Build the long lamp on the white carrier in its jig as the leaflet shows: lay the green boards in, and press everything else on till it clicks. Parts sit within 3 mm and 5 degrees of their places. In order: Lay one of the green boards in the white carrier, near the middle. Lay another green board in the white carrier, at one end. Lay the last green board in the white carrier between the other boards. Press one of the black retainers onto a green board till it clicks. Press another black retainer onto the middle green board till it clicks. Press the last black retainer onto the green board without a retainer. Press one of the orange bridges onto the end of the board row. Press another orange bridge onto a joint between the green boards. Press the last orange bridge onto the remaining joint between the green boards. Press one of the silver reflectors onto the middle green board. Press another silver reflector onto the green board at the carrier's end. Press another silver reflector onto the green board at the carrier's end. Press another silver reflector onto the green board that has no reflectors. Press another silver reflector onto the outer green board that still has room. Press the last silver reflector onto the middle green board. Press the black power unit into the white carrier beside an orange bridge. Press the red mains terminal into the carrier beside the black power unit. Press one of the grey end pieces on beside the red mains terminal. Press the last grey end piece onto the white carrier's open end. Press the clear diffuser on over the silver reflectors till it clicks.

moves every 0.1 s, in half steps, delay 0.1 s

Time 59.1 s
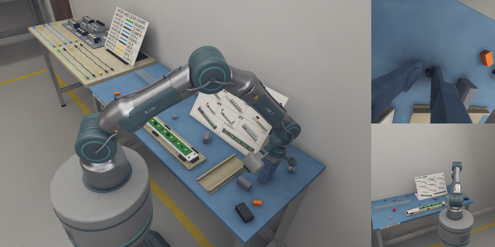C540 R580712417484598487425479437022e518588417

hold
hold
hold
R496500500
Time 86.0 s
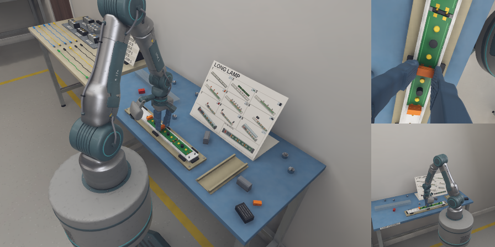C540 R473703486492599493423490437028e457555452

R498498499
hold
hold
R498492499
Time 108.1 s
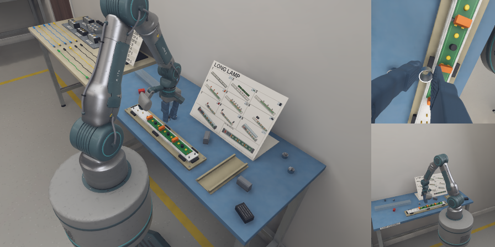C540 R481696491492599494423490437023e458555450

R486518438
R493514468
hold
hold
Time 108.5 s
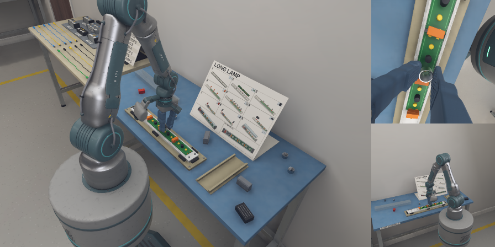C540 R479699480492599493423489437023e458552446

hold
hold
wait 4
R501512498
R501522498
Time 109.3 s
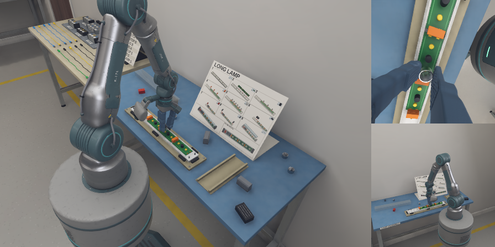C540 R479700480492599493423489437023e458552446

R499518502
R496504505
R496498503
R502498501
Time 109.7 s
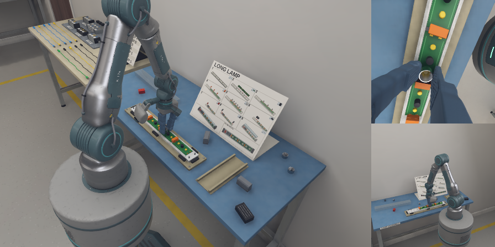C540 R478703481492599493423489437023e460554449

R499498497
R494498495
R495502496
R500506500
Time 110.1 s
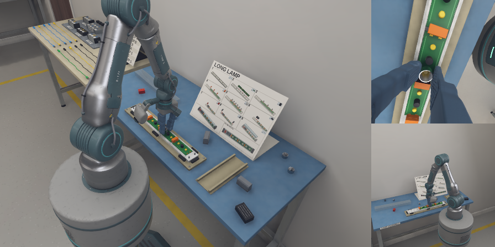C540 R478703481492599493423489437023e460554449

R500508500
R500510500
R498514499
hold
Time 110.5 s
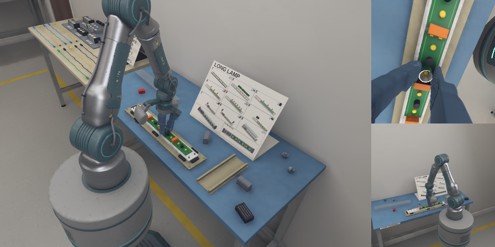C540 R478704481492599493423489437023e460555449

R498504499
R500496500
R500494500500498500500
hold
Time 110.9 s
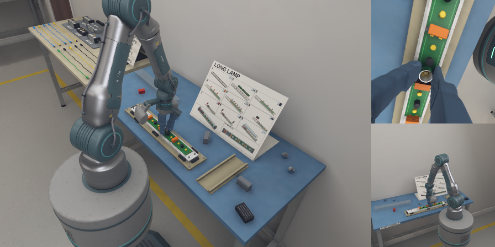C540 R479704481492599493423489437023e460555449

hold
R498498499
R499500497500500500511
hold
hold
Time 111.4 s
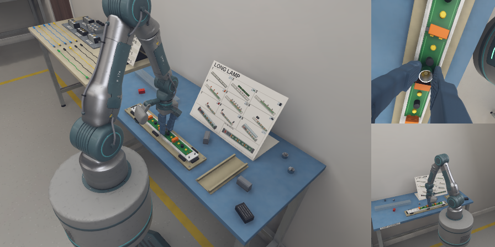C540 R479704481492599493423489437023e460555449

hold
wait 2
R497496496
R495492496
R495480496
